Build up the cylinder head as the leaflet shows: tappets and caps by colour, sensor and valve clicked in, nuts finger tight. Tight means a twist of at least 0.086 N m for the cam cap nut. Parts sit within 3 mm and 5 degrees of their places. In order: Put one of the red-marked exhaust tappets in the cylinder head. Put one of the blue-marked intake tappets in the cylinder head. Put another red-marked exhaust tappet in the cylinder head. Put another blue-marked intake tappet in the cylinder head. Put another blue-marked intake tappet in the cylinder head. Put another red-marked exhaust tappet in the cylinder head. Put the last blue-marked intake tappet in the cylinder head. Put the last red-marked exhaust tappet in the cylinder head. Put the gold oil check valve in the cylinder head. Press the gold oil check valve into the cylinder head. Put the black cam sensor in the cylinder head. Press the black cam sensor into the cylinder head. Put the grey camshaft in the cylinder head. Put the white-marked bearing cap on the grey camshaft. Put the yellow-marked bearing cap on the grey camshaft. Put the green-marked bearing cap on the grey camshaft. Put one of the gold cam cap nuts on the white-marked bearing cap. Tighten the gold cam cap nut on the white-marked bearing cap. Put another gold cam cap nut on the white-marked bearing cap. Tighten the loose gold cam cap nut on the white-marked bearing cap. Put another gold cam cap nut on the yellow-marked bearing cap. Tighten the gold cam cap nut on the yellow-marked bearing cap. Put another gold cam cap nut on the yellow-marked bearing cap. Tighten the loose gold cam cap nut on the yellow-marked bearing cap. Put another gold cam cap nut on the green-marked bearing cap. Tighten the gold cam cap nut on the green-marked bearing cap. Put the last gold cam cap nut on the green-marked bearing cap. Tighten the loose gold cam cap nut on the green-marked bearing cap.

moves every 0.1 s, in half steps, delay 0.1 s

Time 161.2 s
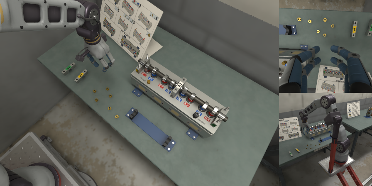C565 R449641356501600500419501558027t519478646i518522647m482522647r482478647e419528283

R383540537
R387552536502498501500
R395562532502498501500
R413574526
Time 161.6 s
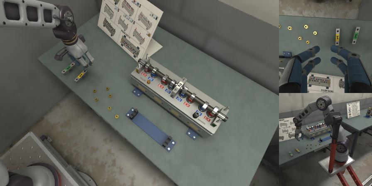C565 R424650364501600500418501557027t519478646i518522647m482522647r482478647e410530290

R435582521502498501500
R460580513
R479572506
R493556502
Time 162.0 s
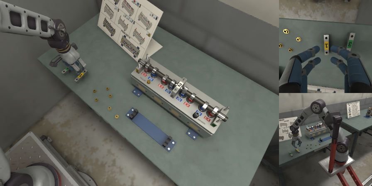C565 R412667367500600500417500556027t519478646i518522647m482522647r482478647e405537301

R497538500
R500518500
R500506500
hold
